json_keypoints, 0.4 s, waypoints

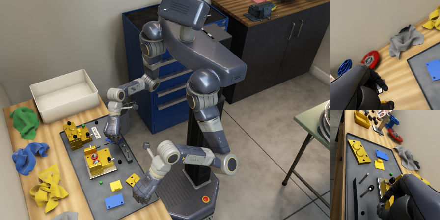R 386 -47 87, 4 6 -100, 60 80 7, 1, tips 15 36 124, 16 59 126, 6 45 63, -10 41 57, -21 41 51. L 425 353 196, 0 0 -100, -98 -17 0, 12, tips 15 -28 124, 15 -66 126, 6 -43 74, -10 -40 66, -22 -39 60. Base. Camera 638 915 1272, -34 -62 -71, -88 48 0
{"right": {"points": [381.4, -54.2, 206.7, 380.1, -55.8, 86.3, 392.9, -38.8, 87.8], "thumb": [15.5, 35.5, 124.3], "index": [16.3, 58.7, 125.8], "middle": [6.4, 44.8, 63.2], "ring": [-10.2, 41.1, 56.6], "little": [-21.4, 40.9, 51.2]}, "left": {"points": [425.0, 352.8, 315.5, 409.7, 350.5, 195.5, 440.7, 356.0, 195.6], "thumb": [15.2, -27.9, 124.5], "index": [15.3, -65.6, 125.8], "middle": [6.4, -43.3, 74.3], "ring": [-9.9, -40.2, 66.5], "little": [-21.6, -39.2, 59.9]}, "base": [0.0, 0.0, 0.000]}

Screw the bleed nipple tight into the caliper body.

{"right": {"points": [382.6, -55.8, 202.8, 380.4, -57.6, 82.4, 390.7, -40.5, 83.6], "thumb": [16.9, 45.6, 121.3], "index": [17.7, 48.6, 122.5], "middle": [6.4, 45.0, 62.9], "ring": [-10.2, 43.1, 55.6], "little": [-20.7, 40.2, 51.9]}, "left": {"points": [424.0, 353.1, 315.8, 408.3, 350.8, 195.8, 439.9, 356.4, 195.8], "thumb": [15.2, -27.1, 124.1], "index": [15.2, -65.4, 125.8], "middle": [6.4, -43.2, 74.4], "ring": [-9.9, -40.3, 66.6], "little": [-21.1, -39.5, 59.5]}, "base": [0.0, 0.1, 0.001]}
